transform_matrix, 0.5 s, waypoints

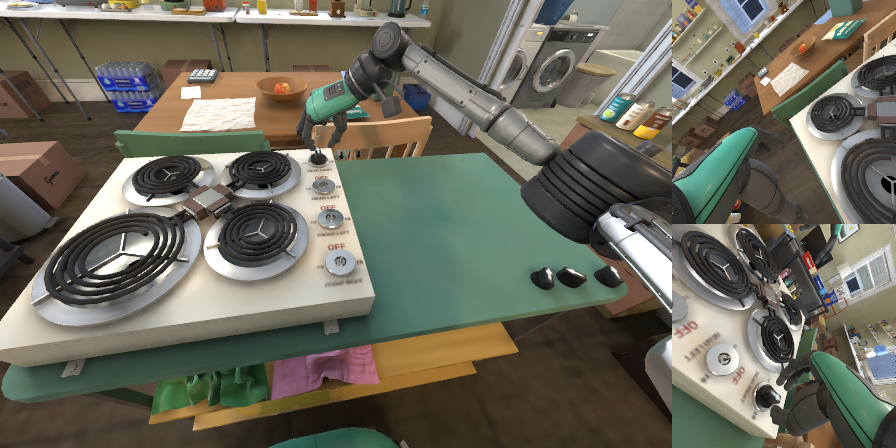R 692 -79 921, 32 4 -95, 1 100 4, 27, tips 15 26 124, 24 68 125, 7 69 126, -10 39 64, -21 39 57. L 517 381 1024, 0 0 -100, -100 0 0, 96, tips 15 12 123, 21 -106 124, 4 -106 125, -13 -107 122, -28 -104 102. Base. Head -10 33. Camera 193 -15 1193, 67 -15 -73, -17 -98 4
right matrix: -0.946 0.012 0.324 0.692 0.025 0.999 0.037 -0.079 -0.323 0.043 -0.945 0.921; gripper: 0.027; thumb: 0.015 0.026 0.124; index: 0.024 0.068 0.125; middle: 0.007 0.069 0.126; ring: -0.010 0.039 0.064; little: -0.021 0.039 0.057
left matrix: 0.000 -1.000 -0.004 0.517 -1.000 0.000 -0.001 0.381 0.001 0.004 -1.000 1.024; gripper: 0.096; thumb: 0.015 0.012 0.123; index: 0.021 -0.106 0.124; middle: 0.004 -0.106 0.125; ring: -0.013 -0.107 0.122; little: -0.028 -0.104 0.102
base: 0.000 0.000 0.000
head: -0.173 0.576

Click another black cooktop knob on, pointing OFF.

right matrix: -0.949 0.233 0.210 0.570 0.233 0.972 -0.025 -0.218 -0.210 0.025 -0.977 0.920; gripper: 0.028; middle: 0.007 0.069 0.125; ring: -0.010 0.040 0.066; little: -0.021 0.039 0.059
left matrix: 0.000 -1.000 -0.004 0.517 -1.000 0.000 0.000 0.380 0.000 0.004 -1.000 1.024
